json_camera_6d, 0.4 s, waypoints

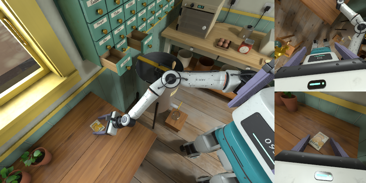R -251 217 815, -79 24 56, 14 -81 57, 89. L 244 83 262, 3 57 82, -18 -80 57, 128. Camera 802, -3 -57 -82
{"right": {"position": [-0.251, 0.217, 0.815], "rotation": [-0.589, -0.530, -0.610, 0.145, -0.812, 0.565], "gripper": 0.089}, "left": {"position": [0.244, 0.083, 0.262], "rotation": [-0.983, 0.165, -0.077, -0.179, -0.805, 0.566], "gripper": 0.128}}

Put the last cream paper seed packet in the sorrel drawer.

{"right": {"position": [-0.233, 0.199, 0.828], "rotation": [-0.586, -0.554, -0.591, 0.201, -0.806, 0.556], "gripper": 0.085}, "left": {"position": [0.244, 0.083, 0.263], "rotation": [-0.983, 0.164, -0.077, -0.179, -0.805, 0.566], "gripper": 0.128}}
